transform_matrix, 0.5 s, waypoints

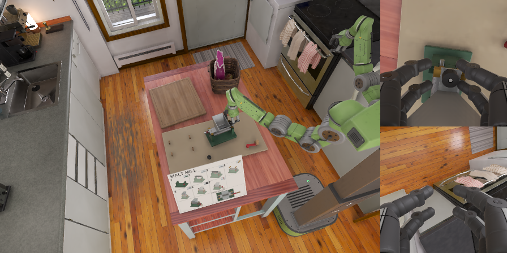R 678 -250 370, 43 -3 -90, 87 -24 43, 27, tips 18 -21 146, 18 21 147, -18 21 146, -18 -22 147. L 495 506 143, 0 0 -100, -98 -22 0, 33, tips 19 25 147, 18 -24 147, -18 -24 147, -18 30 148. Base. Camera -296 870 1439, 54 -6 -84, -26 -96 -10
right matrix: 0.227 0.872 0.434 0.678 0.971 -0.237 -0.032 -0.250 0.075 0.429 -0.900 0.370; gripper: 0.027; thumb: 0.018 -0.021 0.146; index: 0.018 0.021 0.147; middle: -0.018 0.021 0.146; ring: -0.018 -0.022 0.147
left matrix: 0.216 -0.976 -0.005 0.495 -0.976 -0.216 0.002 0.506 -0.003 0.004 -1.000 0.143; gripper: 0.033; thumb: 0.019 0.025 0.147; index: 0.018 -0.024 0.147; middle: -0.018 -0.024 0.147; ring: -0.018 0.030 0.148
base: 0.000 0.000 0.000

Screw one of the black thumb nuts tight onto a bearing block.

right matrix: 0.224 0.872 0.434 0.677 0.972 -0.233 -0.035 -0.246 0.071 0.430 -0.900 0.371
left matrix: 0.435 -0.900 0.001 0.490 -0.900 -0.435 0.001 0.496 -0.001 -0.002 -1.000 0.140; thumb: 0.018 0.025 0.147; index: 0.018 -0.025 0.147; middle: -0.018 -0.025 0.146; ring: -0.018 0.024 0.147
base: 0.000 0.001 0.001
